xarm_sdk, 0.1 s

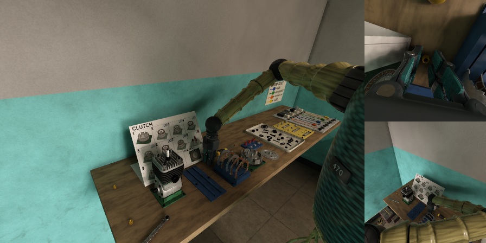R 479 -497 26, 1 0 -100, -80 60 -1, 24. Base. Camera 453 347 642, 21 -89 -41, -97 -24 4
arm.set_servo_cartesian([479.3, -497.3, 26.1, -179.7, 0.1, -126.9])
arm.set_gripper_position(181)
base.move(0.0, 0.0, 0.0)

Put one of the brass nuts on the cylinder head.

arm.set_servo_cartesian([479.4, -496.9, 20.7, -179.6, 0.2, -127.0])
base.move(-0.1, 0.0, 0.0)
